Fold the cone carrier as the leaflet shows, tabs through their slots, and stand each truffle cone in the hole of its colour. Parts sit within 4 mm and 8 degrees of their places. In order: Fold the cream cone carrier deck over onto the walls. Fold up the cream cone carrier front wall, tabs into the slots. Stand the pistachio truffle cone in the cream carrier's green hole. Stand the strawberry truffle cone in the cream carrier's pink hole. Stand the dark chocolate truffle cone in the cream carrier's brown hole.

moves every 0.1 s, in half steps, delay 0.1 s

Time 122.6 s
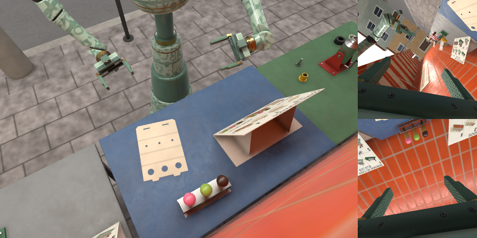C559 R432670400557506418582487556110e366604455 L533661423406508468532539414110e563617497

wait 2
L499498496502498500500
L497498490502496502500
L496496482504494501500
L494494475506490501500e500500498
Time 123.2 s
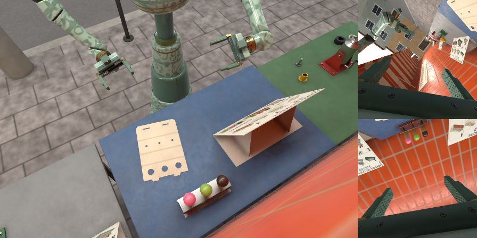C559 R432670400557506418582487556110e366604455 L532661422406508467534541415110e563617497

L496492468510486503500e502500500
L495490462513484506500
L494486454513480508500e498502498
L492484447516476510500e500502500
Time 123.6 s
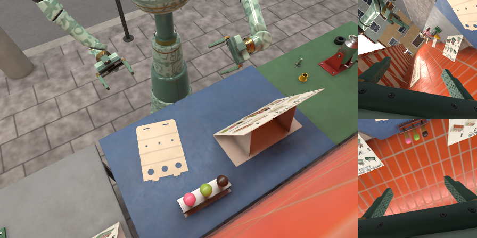C559 R432670400557506418582487556110e366604455 L531658412411508456542550424110e562617496

L496482442520474515500e496500501
L497476438523470519500e496502499
L499474436526466525500e496502501
L499472434529464530500e494502499
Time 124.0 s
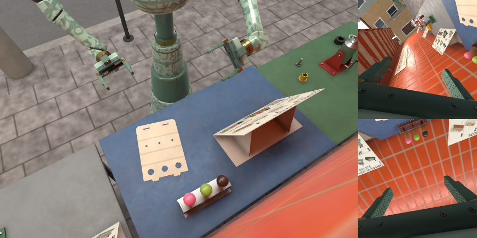C559 R432670400557506418582487556110e366604455 L530654401419506441548565441110e561617496

L503470433531462536500e493502497
L505470433534460544500e493502497
L507474436538458551500e492502497
L508478440543458559500e492504497
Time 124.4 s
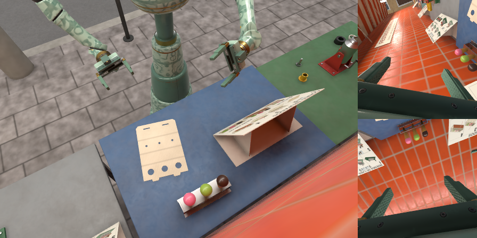C559 R432670400557506418582487556110e366604455 L530649386438503422537589473110e560617495

L507486449545458562500e492502497
L506496457546456566500e492502497
L505504465546456568500e493502497
L503510475543458565500
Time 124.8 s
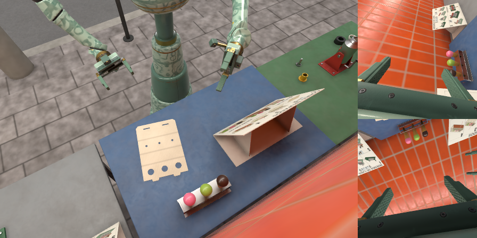C559 R432670400557506418582487556110e366604455 L532647374466510407486598516110e558617493

L498512486542460555500
L497514496543462548500
L507514503543460546500
L521512509543456546500
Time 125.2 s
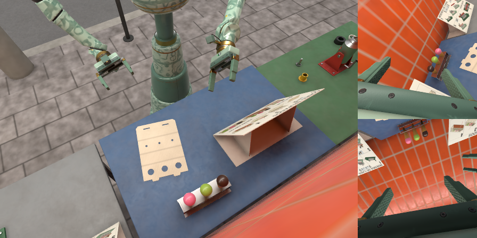C559 R432670400557506418582487556110e366604455 L532649372484529406448579533110e558617492

L536506515543452548500e501494494
L547500520541448551500e509490491
L552496527537446549500e511490490
L547494534535446546500e509490491
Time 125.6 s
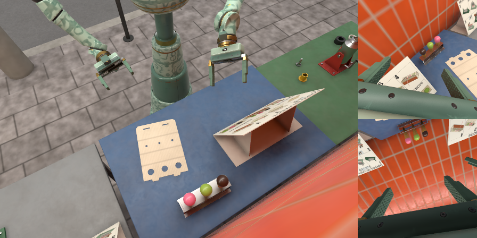C559 R432670400557506418582487556110e366604455 L540650376502555416413541525110e558616491

L542488541534448542500e509490491
L535484546534450538500e509490491
L529482548531454532500e507490491
L527478549528456526500e507490491
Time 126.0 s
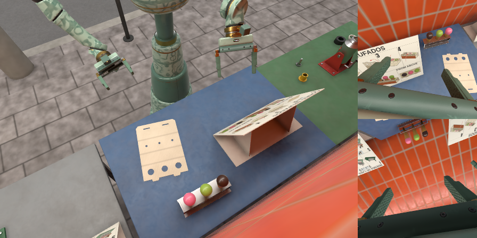C559 R432670400557506418582487556110e366604455 L548648385510576435401509495110e560614490

L525476549525460523500e507490491
L523474547523464517500e507492491
L523472545522468513500e507490491
L522472541520472509500e507492491
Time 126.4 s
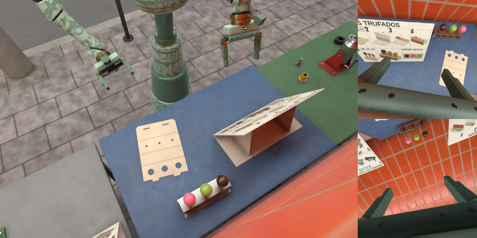C559 R432670400557506418582487556110e366604455 L553642397513589456407496465110e562612489

L523470537515474506500e505492493
L523472533513478504500e505492495
L522472529510480501500e505492493
L520474525508484499500e503494493
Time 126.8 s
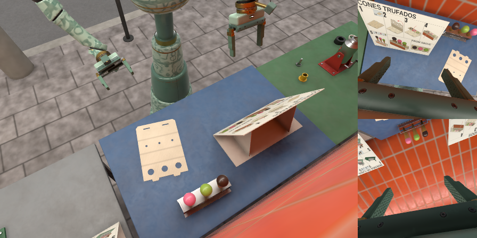C559 R432670400557506418582487556110e366604455 L557636404516593467414497449110e564611488

L517478520506486499500e501496496
L514480516506488499500e501496496
L514484512504492499500
L511488509502494500500
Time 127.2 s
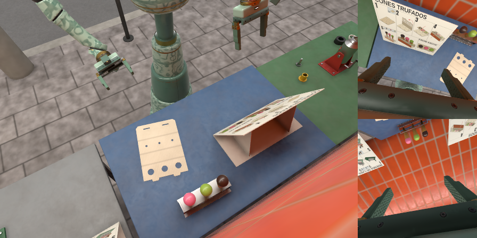C559 R432670400557506418582487556110e366604455 L560631408519594471419499442110e564610487

L507494507502496498500
hold
hold
L500498500
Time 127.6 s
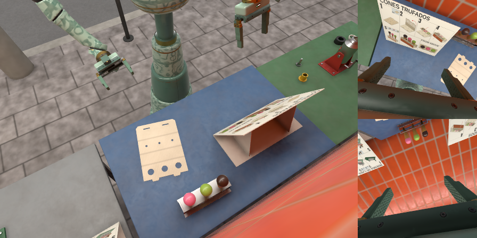C559 R432670400557506418582487556110e366604455 L561630409521594472420500441110e564610487

hold
hold
hold
R508500501498498502500
R518502499497496508500
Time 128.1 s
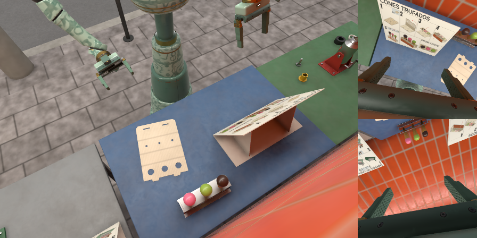C559 R432670400557506418582487556110e366604455 L561630409521594472420500441110e564610487

R532504499496492513500
R544506500494488517500
R559508500493484521500
R568508498490480528500
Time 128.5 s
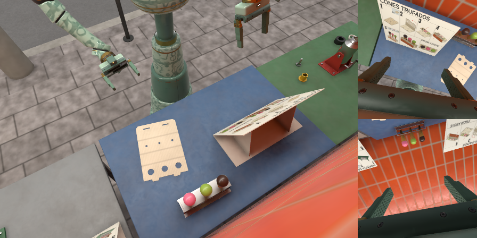C559 R441671399562510422578498562110e367605454 L561630409521594472420500441110e564610487

R579508501486476532500e521516493
R589508504482472533500e525520494
R596504507479468535500e529520488
R604500510475462540500e530518484
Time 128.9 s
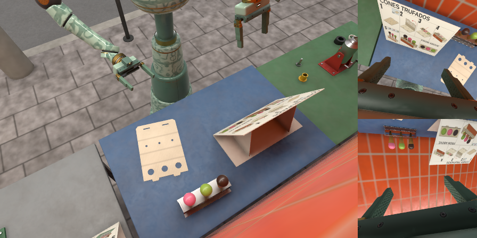C559 R462673399574519435560527575110e374610452 L561630409521594472420500441110e564610487

R609494513471456540500
R609490517467452539500
R610484523463448540500
R609478531459444538500
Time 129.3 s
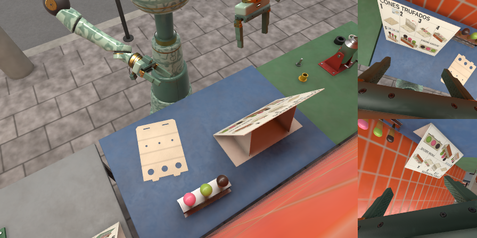C559 R486671403585530457519560578110e383614447 L561630409521594472420500441110e564610487

R604472536454438535500
R596464539450434533500e550506465
R586460540446430530500e552506470
R575456542441428526500e552504470
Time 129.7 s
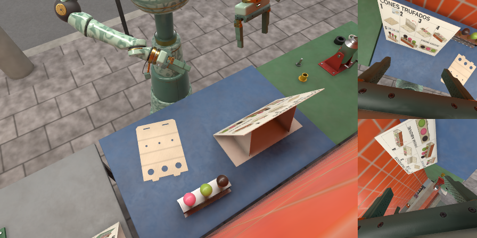C559 R507665411590542486469583547110e393617442 L561630408521594472420500441110e564610487

R565452543439424523500e554502468
R552452541438424519500e554500470
R542448539437424515500e554496470
R531450532437424513500e555492472
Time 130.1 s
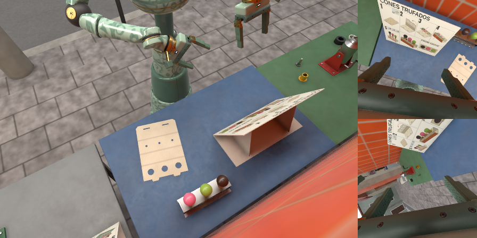C559 R518656418584553510448584489110e402617437 L561630409521594472420500441110e564610487

R520452525439424511500e555490474
R513452518441426508500e551488475
R506454513442430506500e549488477
R501456508444432506500e546486479
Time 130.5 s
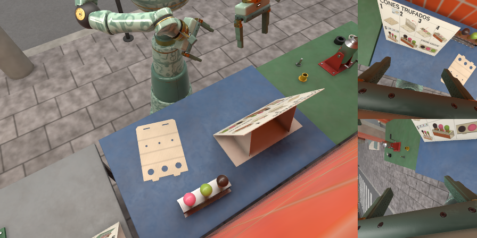C559 R522645424569568524466560428110e414615431 L561630409521594472420500441110e564610487

R498458502448436505500e544486480
R495462497454442504500e540486482
R495466493458450506500e534486485
R495468491462456505500e533486487
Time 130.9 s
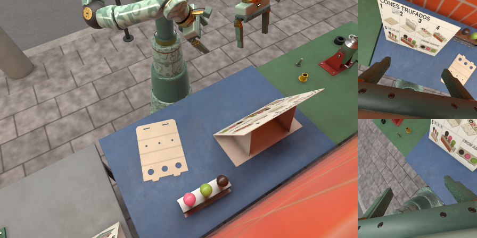C559 R521636423553581524509522403110e424612426 L561630409521594472420500441110e564610487

R495472491468462504500e527488490
R497476490474468504500e521490493
R497482492480476503500e515492494
R497488494486484502500e509494495
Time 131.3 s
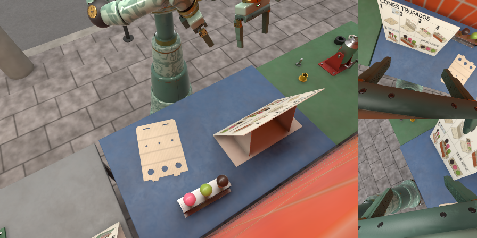C559 R521631421546587519531504405110e428610425 L561630409521594472420500441110e564610487

R498494498492492501500e506498497
hold
hold
hold
B501498498
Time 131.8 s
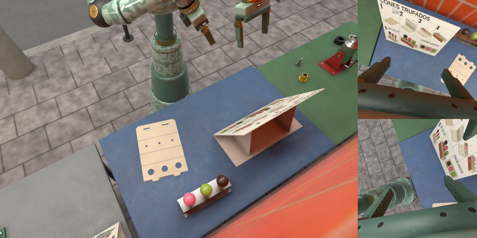C559 R520630421545588517536500407110e430609424 L561630409521594472420500441110e564610487

B504491492
B509483484
B513475476
B516468469
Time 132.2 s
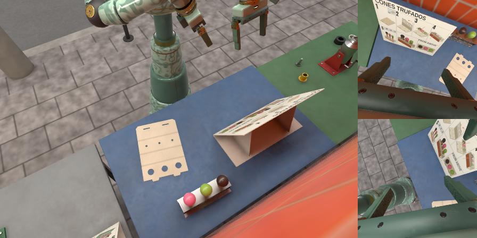C559 R514630416545588515532500405110e421609420 L555630402519594471418500443110e558610477

B519461463
B521456459
B522452456
B523450453
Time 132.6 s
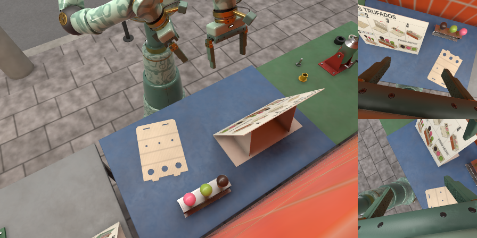C559 R494630399546588511523500403110e404609413 L533630381517594470412500452110e546610458

B524450453
B524450454
B522453456
B520458460
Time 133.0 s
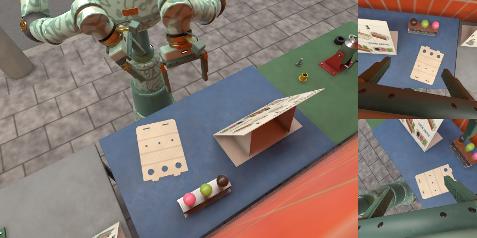C559 R462630378548588504509500400110e375609406 L497630355512594468406500465110e522610430

R503498506500498500500 B518463465
B515469471
B512477478
B507486487
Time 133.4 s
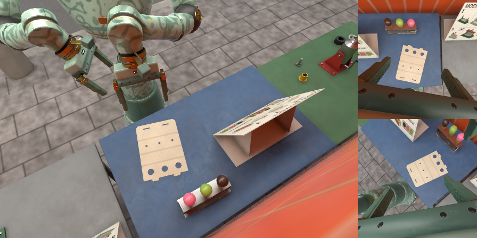C559 R435630367548588500499500400110e353609404 L469630340509594467403501475110e501610412

B503494495
hold
hold
hold
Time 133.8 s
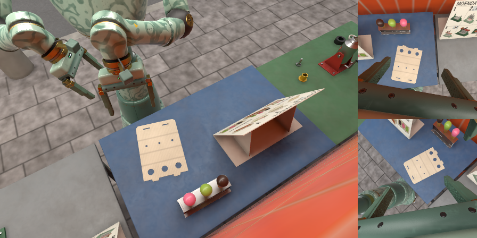C559 R430630365548588498497500400110e348609403 L463630337508594466403500477110e496610408

hold
hold
hold
hold
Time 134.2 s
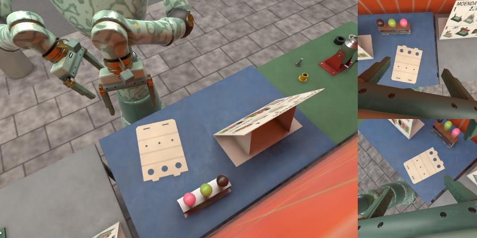C559 R430630364548588498497500400110e348609403 L462630337508594467403500477110e496610408

hold
R500504500 L500504500
R498510500e489500491 L498510500e498512500
R498518500e482502484 L498518500e494524501
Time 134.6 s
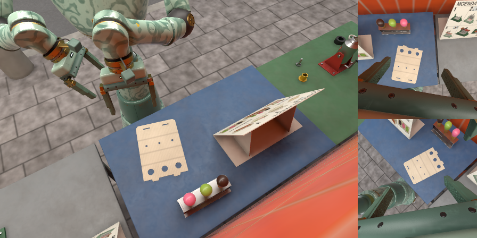C559 R430630365548588498497500400110e348609403 L463631337508594466403500477110e496610408

R500524500e484510486 L500524502e494530501
R500530502e488518490 L502530502e496536501
R500538500e488524490 L500538500e496542501
R500544500e489530491 L500546500e496546503
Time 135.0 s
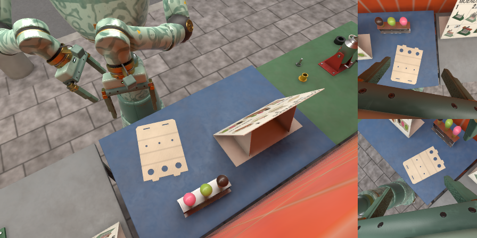C559 R430636365548588498497500400110e345612400 L463636337508594467403500477110e496617408

R500550500e489532495 L500550500e499546504
R498548500e491534495 L498548500e499544504
R498544502e493534495 L500544502e496544503
R500540502e493534495 L500540502e496544503
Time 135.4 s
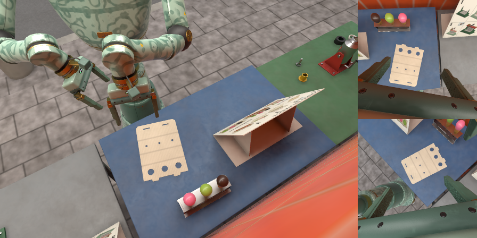C559 R430647364548588498497500400110e343619399 L463647337508594467403500477110e495627409

R500540500e495534495 L500540500e496544501
R500536500e495534493 L500538500e496542499
R500538500e495534493 L500540502e496544501
R500542502e495534495 L500540502e496544501
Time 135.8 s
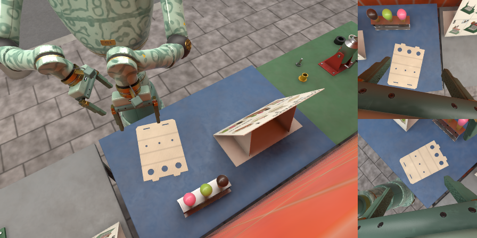C559 R430656365548588498497500400110e342626398 L463656337508594467403500477110e494636409

R500542502e495534495 L500540500e496542501
R500538500e495534495 L500538500e496542499
R500540500e497536494 L500540502e496544501
R500540502e497536494 L500542502e496544501
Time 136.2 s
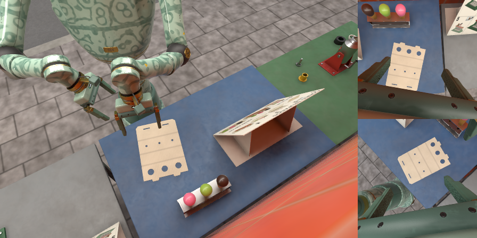C559 R430665365548588498497500400110e341634397 L463665337508594467403500477110e493646409

R500538502e495536495 L500540500e496544499
R500540500e495538495 L500540500e496544499
R500542500e497538494 L500540500e494546499
R500540500e495536493 L500540500e494546499
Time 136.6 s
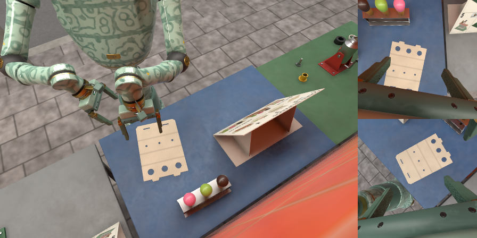C559 R430674365548588498497500400110e340642396 L463674337508594467403500477110e493656409

R500540500e495536493 L500540502e494546501
R500540500e495536495 L500540502e494546501
R500540502e495538495 L500540500e494544501
R498538502e495536495 L500540500e494544499
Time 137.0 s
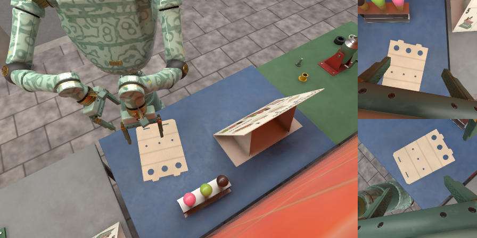C559 R430684364548588498497500400110e339652394 L463684337508594466403500477110e491668409

R498540500e495536493 L500540502e494546499
R500542500e497538492 L500540502e492548499
R502540502e497538492 L498540500e490548499
R500536500e497536490 L498538500e488546500
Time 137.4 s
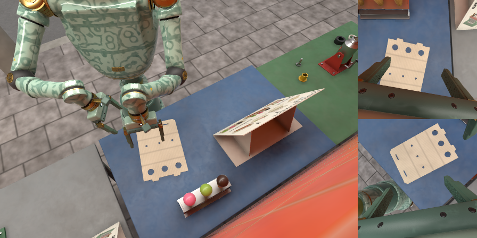C559 R430692365548588499497500400110e338658393 L463692337508594467403500477110e490676409

R500540500e495536491 L500540502e488548502
R500542502e495536491 L500542502e488548502
R500538502e495536491 L500540500e486548500
R500538500e495536491 L500538500e484548500
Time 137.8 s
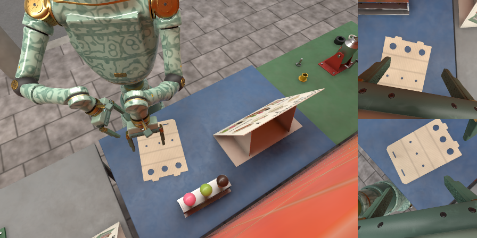C559 R430702365548588499497500400110e337668390 L463702337508594467403500477110e487689410

R500540500e495536491 L500538500e480550503
R500538500e494534489 L500538500e474550504
R500532500e494530487 L500534502e468550502
R500526502e494526485 L500526502e460546502
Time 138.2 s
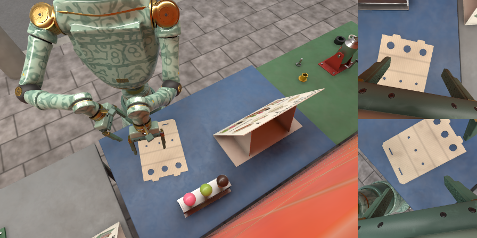C559 R430710364548588499497500400110e336675388 L463711337508594467403500477110e481700410

R500518502e494516487 L500518500e462532503
R498510502e495506493 L500510500e468516504
Re497498496 L500502502e478506505
hold
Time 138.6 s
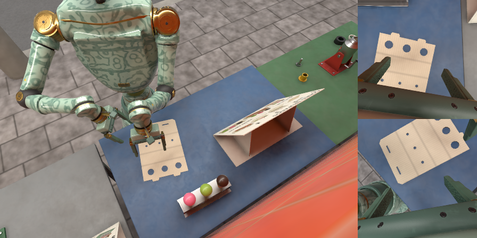C559 R430714365548588499497500400110e335677386 L463714337508594467403500478110e475705411

hold
hold
Le520498495
R500500500 Le553494487
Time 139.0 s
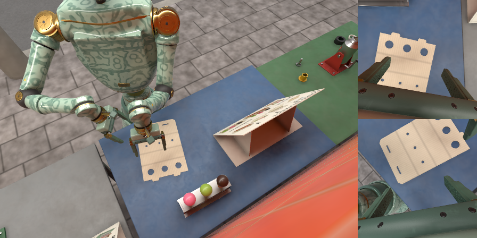C559 R430714365548588499497500400110e335677386 L462714337508594467403500477110e476705411

Le576488479
L500500500e587480474
Le591470469
Le592458467
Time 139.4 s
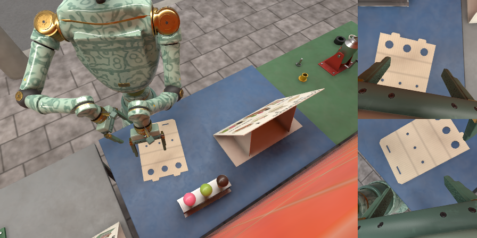C559 R430714365548588499497500400110e335677386 L462714337509594466403501477110e493701405

Le588448465
Le584438466
L500500502e574432467
Le557438472
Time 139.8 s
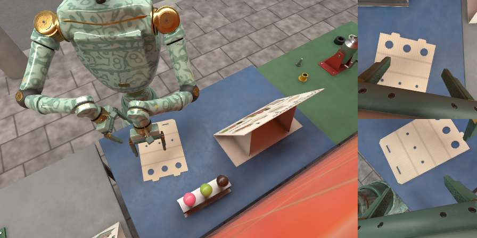C559 R430714365548588499497500400110e335677386 L463714337509594466403501477110e510688398

L500500502
hold
hold
R503504504500500498483 L500502498500500500489
